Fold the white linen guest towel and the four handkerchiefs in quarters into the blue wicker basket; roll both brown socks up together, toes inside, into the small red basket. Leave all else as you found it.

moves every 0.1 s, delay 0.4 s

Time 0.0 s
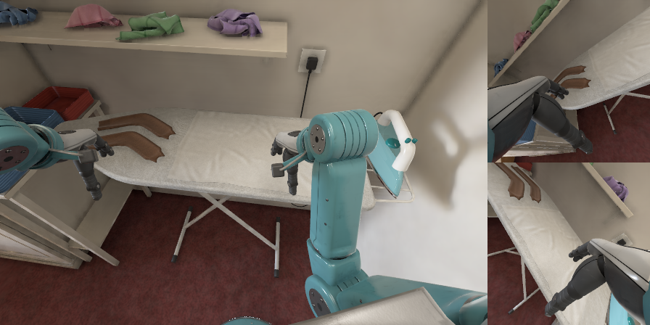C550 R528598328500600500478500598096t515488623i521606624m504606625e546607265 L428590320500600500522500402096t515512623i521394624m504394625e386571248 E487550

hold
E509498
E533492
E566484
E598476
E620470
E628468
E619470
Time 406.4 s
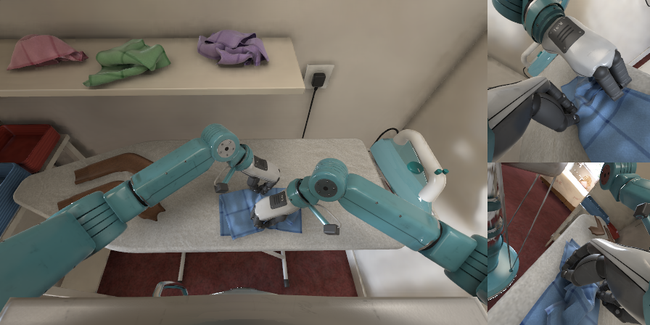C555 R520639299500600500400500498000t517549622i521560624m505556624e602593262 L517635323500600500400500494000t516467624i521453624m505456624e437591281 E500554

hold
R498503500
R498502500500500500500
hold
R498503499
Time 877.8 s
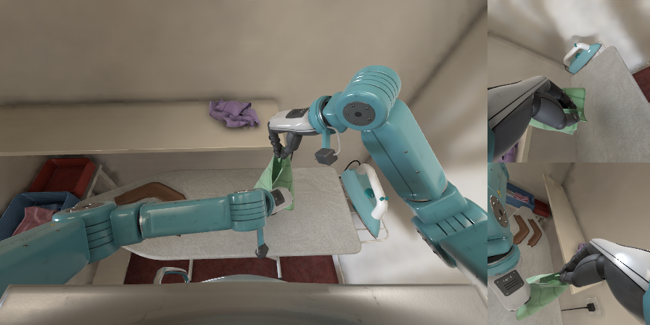C555 R525596325501600500426500567000t515541625i521549625m508548626e592589277 L522640312485595527413500451005t516464624i521444626m504444625e436594279 E500554

Lt500492499m500502499
Lt502482493i498513495m500506497
Lt503471487i497520491m501510494
Lt504466482i497524488m501512493
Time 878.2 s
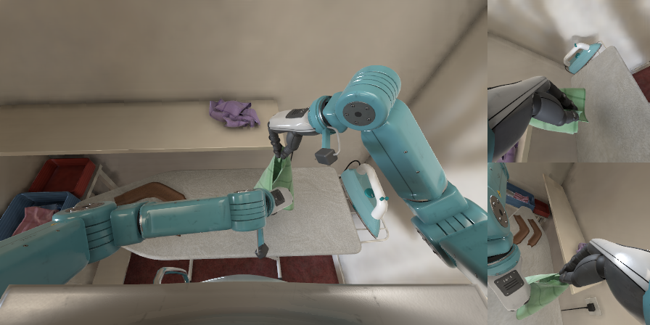C555 R525596325501600500426500567000t515541625i521549625m508548626e592589277 L522640312485595527413500451000t515462626i521448626m504449626e436594279 E500554

Li497523488
hold
hold
Lt505468484
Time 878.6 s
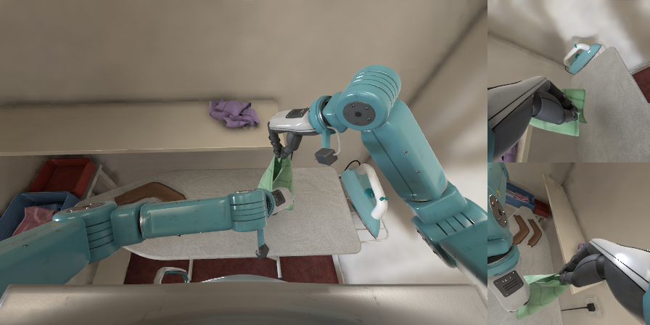C555 R525596325501600500426500567000t515541625i521549625m508548626e592589278 L522640312484595527413500451000t514459625i521450625m504450626e436594279 E500554

hold
hold
hold
hold
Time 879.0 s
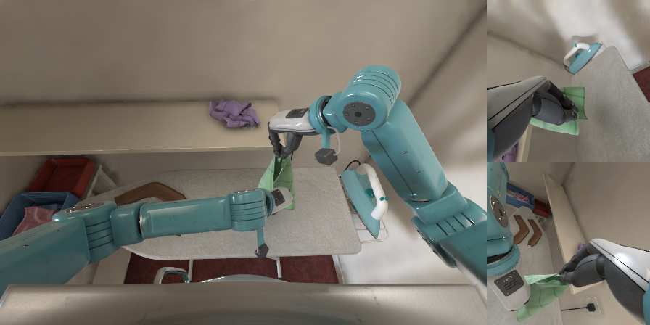C555 R525596325501600500426500567000t515541625i521549625m508548626e593589277 L522640312484595527413500451000t514459625i522452625m504451625e436594279 E500554

hold
hold
hold
hold
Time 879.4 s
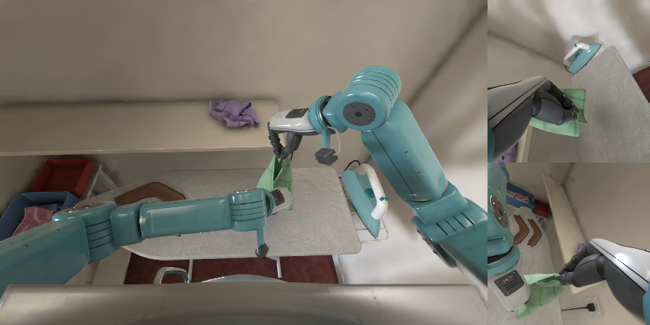C555 R525596325501600500426500567000t515541625i521549625m508548626e593589277 L522640312485595527413500451000t514459625i522452625m504451625e436594279 E500554

hold
hold
hold
hold
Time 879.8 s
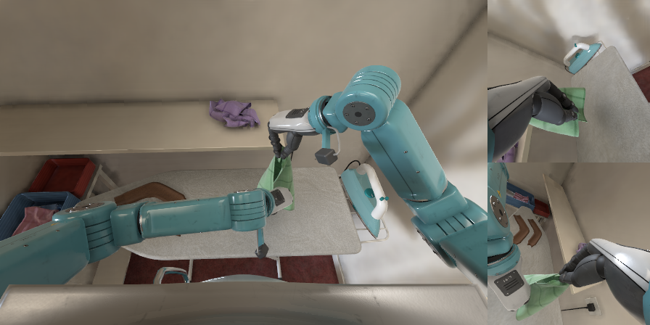C555 R525596325501600500426500567000t515541625i521549625m508548626e592589277 L522640312485595527413500451000t514459625i522452625m504451625e436594279 E500554

hold
hold
hold
hold
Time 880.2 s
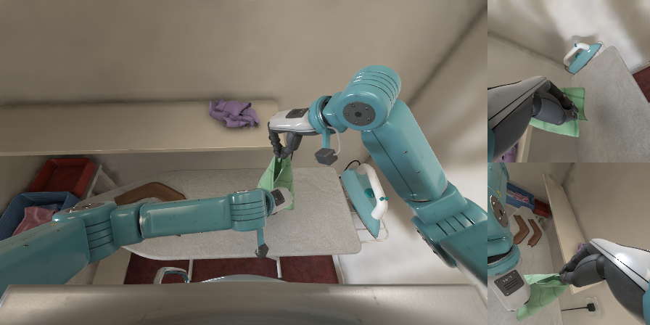C555 R525596325501600500426500567000t515541625i521549625m508548626e592589277 L522640312485595527413500451000t514459625i522452625m504451625e436594279 E500554

hold
hold
hold
hold
R505500499500499501500 L499498500500501500500
